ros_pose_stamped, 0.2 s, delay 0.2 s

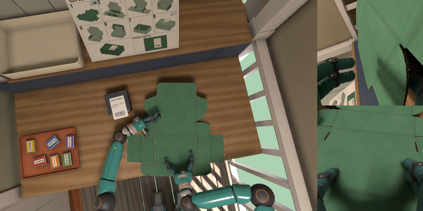R 499 -3 20, 77 11 -63, 18 -98 6, 116, tips 0 -67 145, 12 66 147, -12 68 146. L 741 108 62, 57 -81 -11, 25 29 -92, 46, tips 0 32 130, 12 -31 130, -12 -31 130. Base. Camera 624 115 1089, 14 -1 -99, 0 -100 1
right_pose: {position: {x: 0.4990, y: -0.0030, z: 0.0204}, orientation: {x: -0.897, y: -0.094, z: -0.433, w: 0.014}}
right_gripper: {position: 0.1164}
right_thumb: {thumb_x: 0.0000, thumb_y: -0.0669, thumb_z: 0.1455}
right_index: {index_x: 0.0115, index_y: 0.0655, index_z: 0.1471}
right_middle: {middle_x: -0.0115, middle_y: 0.0675, middle_z: 0.1458}
left_pose: {position: {x: 0.7406, y: 0.1080, z: 0.0622}, orientation: {x: -0.086, y: 0.739, z: -0.588, w: 0.318}}
left_gripper: {position: 0.0457}
left_thumb: {thumb_x: 0.0000, thumb_y: 0.0322, thumb_z: 0.1302}
left_index: {index_x: 0.0115, index_y: -0.0306, index_z: 0.1303}
left_middle: {middle_x: -0.0115, middle_y: -0.0306, middle_z: 0.1303}
base: {forward: 0.0000, left: 0.0000, turn_left: 0.000}

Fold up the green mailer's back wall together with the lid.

right_pose: {position: {x: 0.4990, y: -0.0051, z: 0.0095}, orientation: {x: -0.901, y: -0.094, z: -0.423, w: 0.014}}
right_gripper: {position: 0.1152}
right_thumb: {thumb_x: 0.0000, thumb_y: -0.0672, thumb_z: 0.1456}
right_index: {index_x: 0.0115, index_y: 0.0664, index_z: 0.1472}
right_middle: {middle_x: -0.0115, middle_y: 0.0640, middle_z: 0.1476}
left_pose: {position: {x: 0.7261, y: 0.1035, z: 0.0754}, orientation: {x: -0.028, y: 0.727, z: -0.607, w: 0.320}}
left_gripper: {position: 0.0452}
left_thumb: {thumb_x: 0.0000, thumb_y: 0.0317, thumb_z: 0.1292}
left_index: {index_x: 0.0115, index_y: -0.0309, index_z: 0.1304}
left_middle: {middle_x: -0.0115, middle_y: -0.0309, middle_z: 0.1304}
base: {forward: 0.0001, left: -0.0001, turn_left: 0.000}
